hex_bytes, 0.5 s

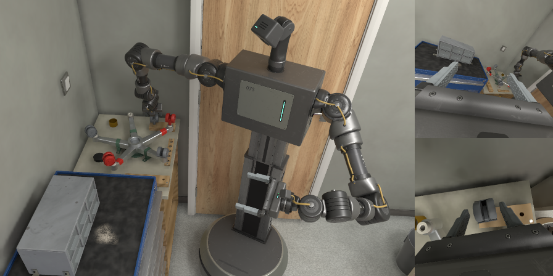R -259 1269 1705, -2 84 54, 100 0 5, 67. L 161 878 782, -92 7 38, 36 -23 90, 110. Base. Camera 1360, 3 64 76, 100 -4 0

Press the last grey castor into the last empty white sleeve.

7B47F988080080080062F800800800800800800000800800800
